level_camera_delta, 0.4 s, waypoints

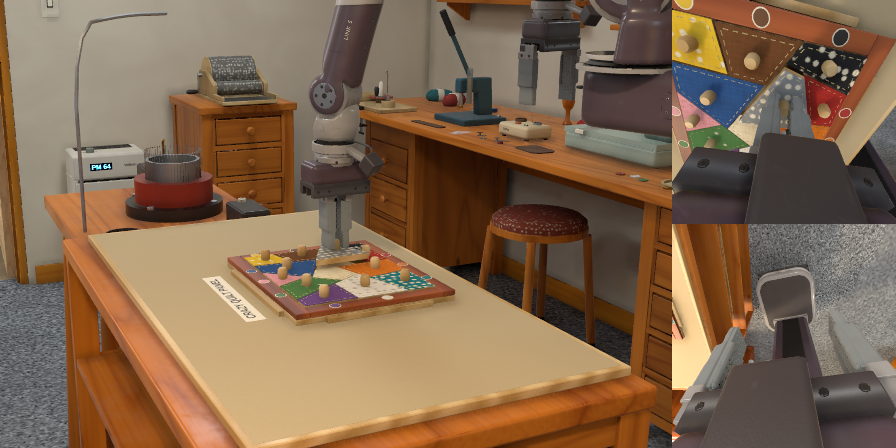R 351 178 1512, 0 100 0, 77 0 64, 94. L 0 379 1343, 0 100 0, 90 0 44, 13. Base. Camera 1281, 0 26 97, 100 0 0

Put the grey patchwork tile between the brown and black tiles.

R500500500500500500500 L500508501500500500487 B500500500
